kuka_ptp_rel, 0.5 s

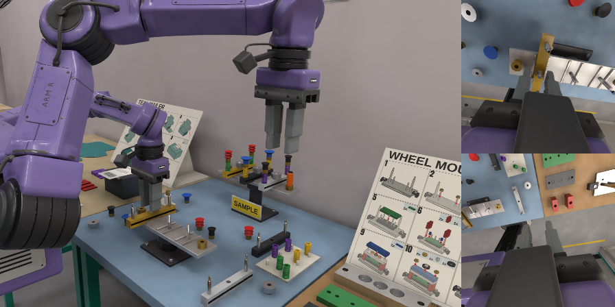R joints 160 -18 -54 90 63 -113 -14, 403 -430 332, 0 0 -100, 0 -100 0, 28. L joints 106 13 86 102 -41 -105 123, 388 -53 103, 0 0 -100, 3 -100 0, 28. Torso joints 676. Base. Camera -80 -779 477, 69 67 -27, 70 -71 4

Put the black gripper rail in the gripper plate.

R: PTP_REL {A1 -4.80, A2 0.96, A3 14.45, A4 -0.13, A5 -5.19, A6 14.99, A7 5.20}
L: PTP_REL {A1 7.99, A2 16.85, A3 2.81, A4 10.75, A5 12.32, A6 -7.85, A7 -0.62}
